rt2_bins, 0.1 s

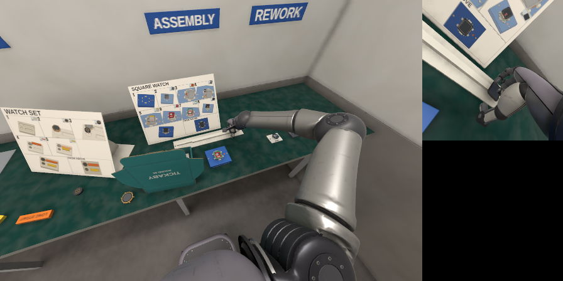R 578 -287 50, 0 6 -100, 99 -14 -1, 33, tips 13 8 92, 13 71 93, 6 37 62, -8 34 55. Base. Head -19 51. Camera 123 -27 616, 60 -20 -78, -32 -95 0

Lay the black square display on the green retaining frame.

0 134 122 124 128 128 126 147 128 128 128 128 128 128 128 128 128 128 128 128 128 128 128 128 128
